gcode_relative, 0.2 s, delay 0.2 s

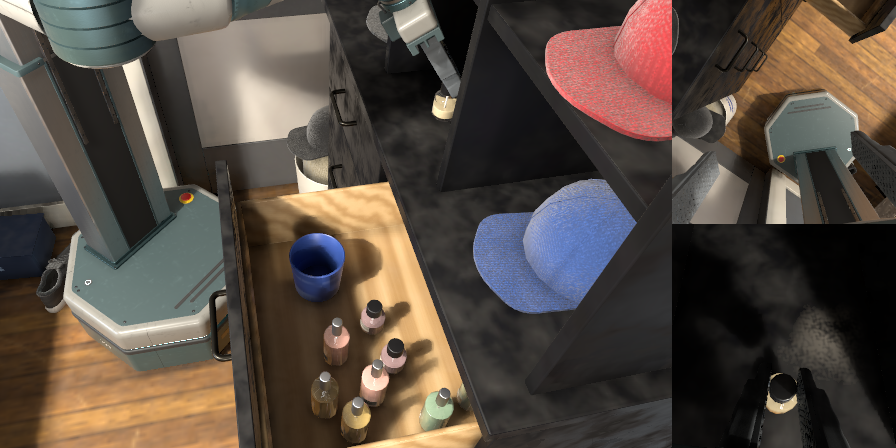R 740 156 1079, 44 34 -83, 61 -79 0, 25. L 342 123 1267, 0 0 -100, 0 -100 0, 128. Camera 964 -531 1564, -34 54 -77, 83 55 2

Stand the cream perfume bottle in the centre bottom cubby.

T1 G91 G1 X0.0 Y-0.2 Z-2.8 A0.0 B0.0 C0.0 S0.2
